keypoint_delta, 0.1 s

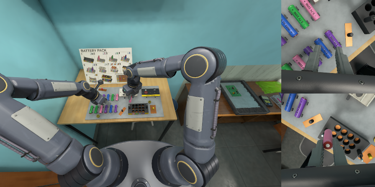R -63 584 392, -15 99 -6, 77 16 62, 17. L -229 633 380, 35 92 18, 75 -17 -64, 28. Base. Camera 742, 0 81 59, 100 0 0

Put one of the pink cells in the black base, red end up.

R494500497544508519516498502 L489514501471514504456511480 B500500500
